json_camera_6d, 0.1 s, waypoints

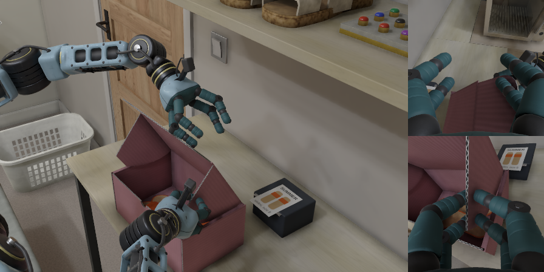R -23 153 975, 34 -7 94, 83 49 -27, 0, tips 19 -9 131, 19 4 129, -19 5 129, -19 -8 131. L 9 -13 927, 60 76 -27, -73 36 -58, 60, tips 18 38 131, 19 -38 131, -19 -39 131, -19 36 131. Base. Camera 1741, 0 -85 -53
{"right": {"position": [-0.023, 0.153, 0.975], "rotation": [0.440, -0.870, -0.222, 0.831, 0.488, -0.266], "gripper": 0.000, "thumb": [0.019, -0.009, 0.131], "index": [0.019, 0.004, 0.129], "middle": [-0.019, 0.005, 0.129], "ring": [-0.019, -0.008, 0.131]}, "left": {"position": [0.009, -0.013, 0.927], "rotation": [0.344, -0.544, -0.765, -0.726, 0.363, -0.584], "gripper": 0.060, "thumb": [0.018, 0.038, 0.131], "index": [0.019, -0.038, 0.131], "middle": [-0.019, -0.039, 0.131], "ring": [-0.019, 0.036, 0.131]}, "base": [0.000, 0.000, 0.000]}

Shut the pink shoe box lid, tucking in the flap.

{"right": {"position": [-0.023, 0.151, 0.975], "rotation": [0.450, -0.864, -0.226, 0.829, 0.499, -0.254], "gripper": 0.000, "thumb": [0.019, 0.019, 0.112], "index": [0.019, -0.025, 0.110], "middle": [-0.019, -0.025, 0.110], "ring": [-0.019, 0.034, 0.094]}, "left": {"position": [-0.003, 0.038, 0.943], "rotation": [0.399, -0.475, -0.784, -0.722, 0.364, -0.589], "gripper": 0.060, "thumb": [0.018, 0.039, 0.131], "index": [0.019, -0.038, 0.131], "middle": [-0.019, -0.039, 0.131], "ring": [-0.019, 0.039, 0.131]}, "base": [0.000, 0.000, 0.000]}
